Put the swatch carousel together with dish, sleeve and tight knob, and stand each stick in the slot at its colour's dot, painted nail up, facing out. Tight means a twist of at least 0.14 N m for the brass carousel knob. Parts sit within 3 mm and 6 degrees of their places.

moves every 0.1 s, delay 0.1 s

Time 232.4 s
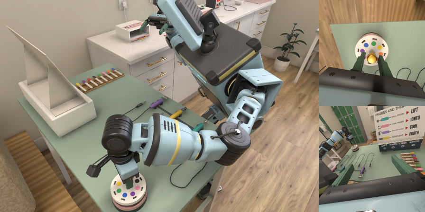C539 R487596525456529415412505547110e525644615 L475649338500600501442499581037e549614348

L500500500500448499500
L500501500500448499500
L500500500500448499500
L500500500501448499500e500497500
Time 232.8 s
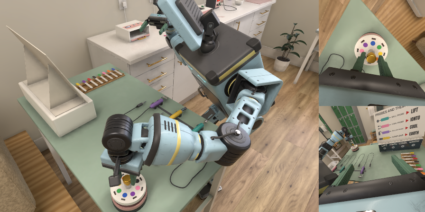C539 R487596525456529415412505547110e525644615 L475649338500600500402500518037e549614348

L500500500501448499500
L500500500500448499500
L500500500500448499500
L500500500500452500500
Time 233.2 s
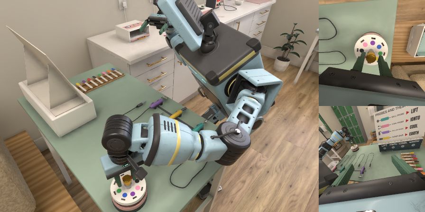C539 R487596525456529415412505547110e525644615 L475649338500600500417501444037e549614348

L500500501500470500500
L500501502500489500500
L500501502
hold
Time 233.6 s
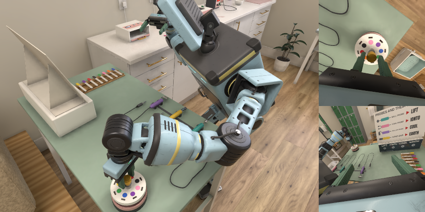C539 R487596525456529415412505547110e525644615 L475649339500600500451500413037e549614348

hold
L500500500500500500463
hold
hold
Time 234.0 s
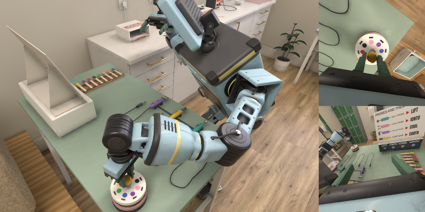C539 R487596525456529415412505547110e525644615 L475649339500600500452500413027e549614348

hold
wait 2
L500500500500521500500
L500500500500543500500
L500500500500551501500
